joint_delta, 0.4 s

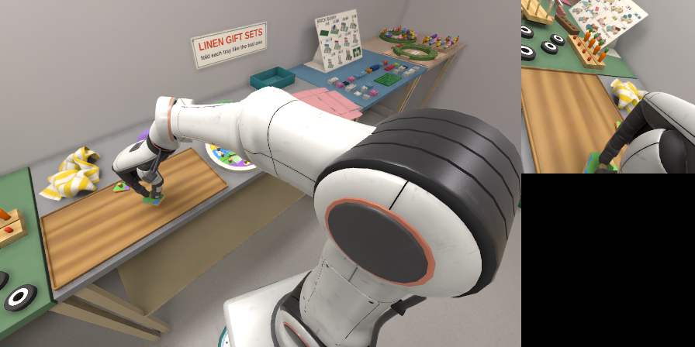R joints -25 -4 118 27 45 -71, 480 315 86, 3 6 -100, 49 87 6, 0, tips 21 51 176, 23 79 178, 9 63 90, -14 59 80, -31 59 73. Torso joints 357. Base. Camera 16 132 583, 64 -21 -74, -31 -95 0

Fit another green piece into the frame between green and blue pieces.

R507450549311376901500t501510497i502491497m500501499r499502499l501499500 B500500500
